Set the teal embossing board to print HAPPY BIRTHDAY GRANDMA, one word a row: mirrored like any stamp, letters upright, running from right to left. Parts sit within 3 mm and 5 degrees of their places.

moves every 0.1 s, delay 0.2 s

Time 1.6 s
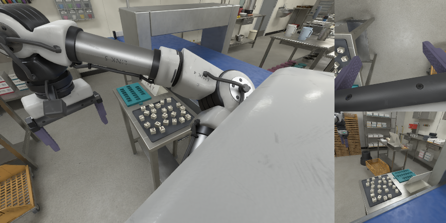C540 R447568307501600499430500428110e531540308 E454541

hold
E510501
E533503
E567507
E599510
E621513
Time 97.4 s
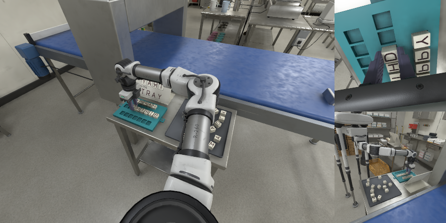C545 R457632385500600499542501591025e527562330 E502546

R500502500
hold
hold
R500501500500500500510
R500501500500500500508
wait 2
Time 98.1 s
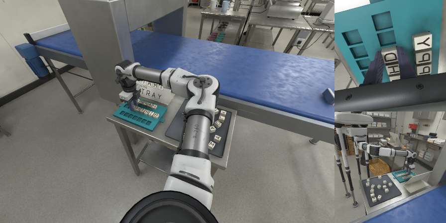C545 R457633385501600499542500591025e527563330 E502546

hold
hold
R500495500
R500489500
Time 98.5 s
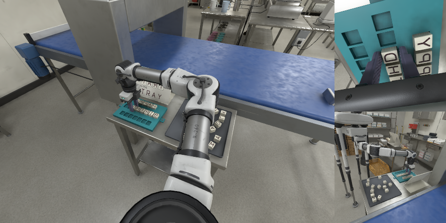C545 R457633385501600499542500591033e527563330 E502546

R504486499
R512489497500499500500
R522492494500498500500
R532493491500496500500
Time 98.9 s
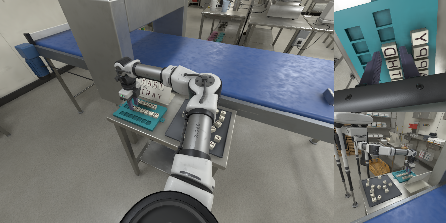C545 R459629384501600499542500591033e528561330 E502546

R543494488500495500500
R553495486500495500500
R559496484500494500500
R560497484499493500500
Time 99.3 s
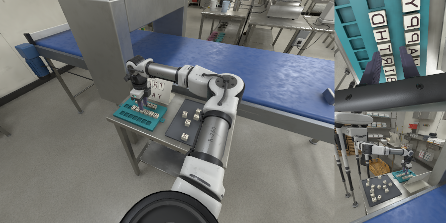C545 R474626380500600500537500593033e540558324 E502546

R560498484499494500500
R560499483500494500500
R561499483500494499500
R560500484499494499500
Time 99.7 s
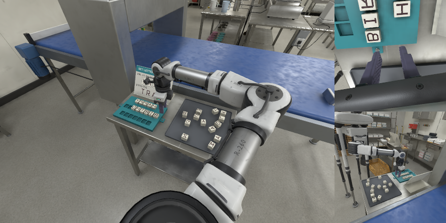C545 R500625373500600500528500596033e560557311 E502546

R560502484499494500500
R560503484500494500500
R556503484500494499500
R548504486500495499500
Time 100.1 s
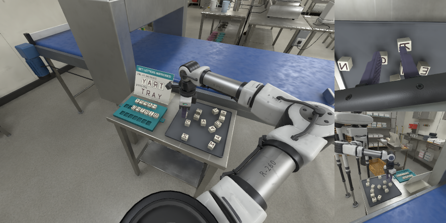C545 R526625365500600500519500598033e575557294 E502546

R538505490500496500500
R527506494500497500500
R516506496
hold
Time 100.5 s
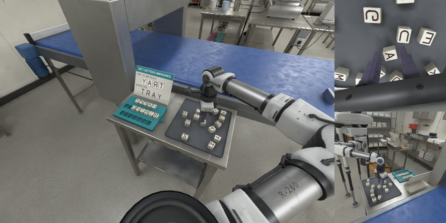C545 R545627360500600500512500599033e582558280 E502546

hold
hold
R500500500
hold
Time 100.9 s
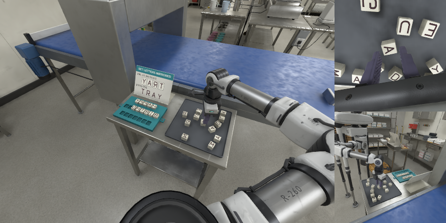C545 R547628359500600500511500599033e584559277 E502546

R498503500
R497506500
R497508500
R499508500
R500507500
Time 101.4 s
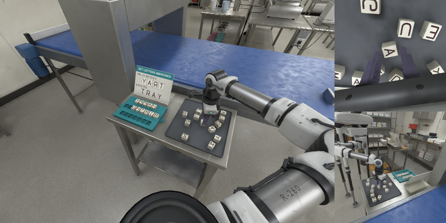C545 R547630359500600500511500599033e584559278 E502546

R500506500
R500505500
R500503500
hold
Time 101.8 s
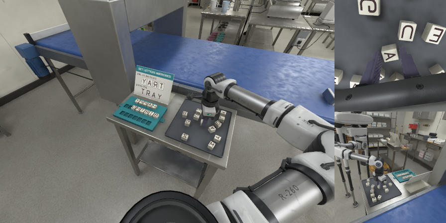C545 R546633359500600500511500599033e584561278 E502546

R500501500
hold
hold
R500499500500500500467
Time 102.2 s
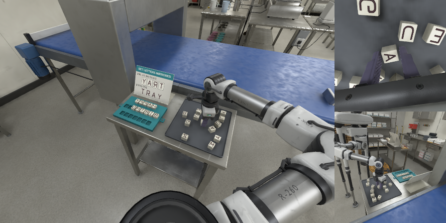C545 R546633359500600500511500599033e584561278 E502546

hold
hold
hold
hold
hold
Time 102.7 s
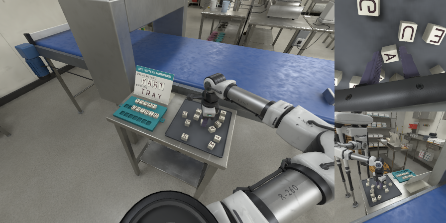C545 R546633359500600500511500599033e584561278 E502546

hold
R500495500
R500489500
R500485500
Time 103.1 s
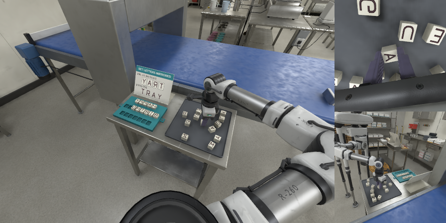C545 R546633359500600500511500599025e584561278 E502546

R499484500
R492487503500501500500
R483491505499502500500
R471494508499503500500
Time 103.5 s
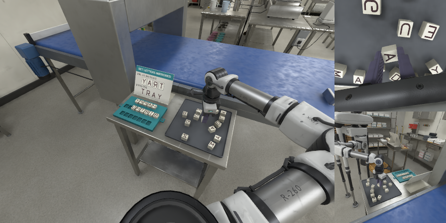C545 R546627359500600500511500599025e583558278 E502546

R460495512500504500500e487499526
R448495515501505500500e482499533
R440495517500506500500
R436495518500506500500
